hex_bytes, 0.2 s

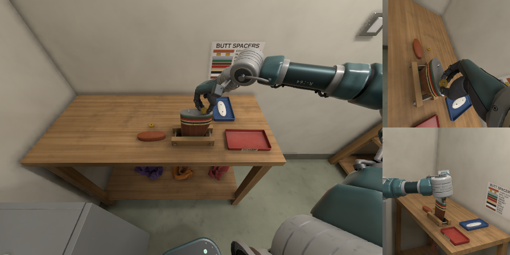R 52 365 421, 0 100 4, -76 -2 64, 17, tips 14 30 124, 24 63 125, 6 61 125, -10 43 56, -22 42 51. Base. Head -18 48. Camera 1366, 0 75 66, 100 0 0

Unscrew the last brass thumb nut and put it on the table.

7F98047F57F58007BED557DD77B81C80C84B80D80082F80C800800800800800800800800800800800
